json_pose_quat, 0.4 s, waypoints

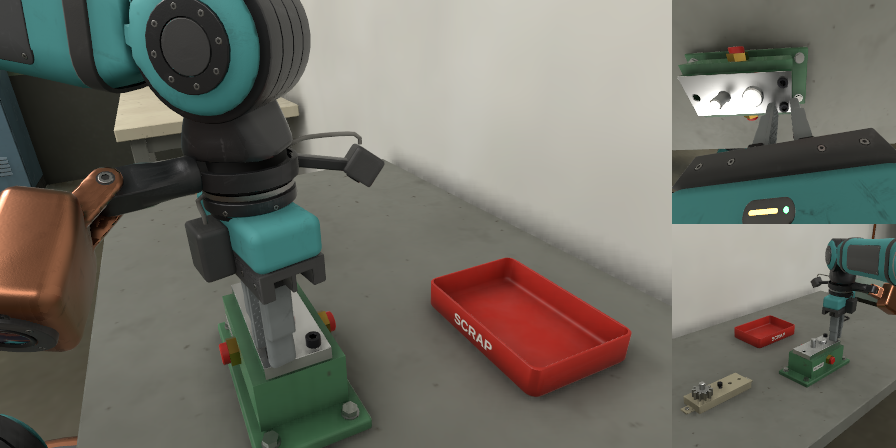R 381 -353 91, 0 0 -100, 0 -100 0, 19. Camera 279 -635 323, 47 78 -42, 84 -54 -7
{"arm": {"position": [0.381, -0.353, 0.091], "rotation": [0.002, -1.000, -0.001, 0.000], "gripper": 0.019}}

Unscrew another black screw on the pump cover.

{"arm": {"position": [0.380, -0.353, 0.091], "rotation": [0.002, -1.000, -0.026, 0.000], "gripper": 0.000}}
